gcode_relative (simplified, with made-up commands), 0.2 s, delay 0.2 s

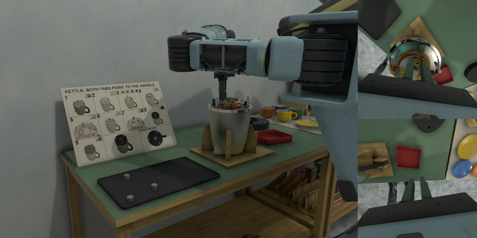R 393 -329 297, -1 0 -100, 1 -100 0, 16. L 480 11 227, -2 0 -100, 46 -89 -1, 17. Base. Camera -159 874 395, 69 -68 -23, -70 -71 0

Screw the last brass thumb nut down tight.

T2 G91 G1 X0.0 Y0.0 Z0.0 A0.0 B0.1 C-14.4 S10.3
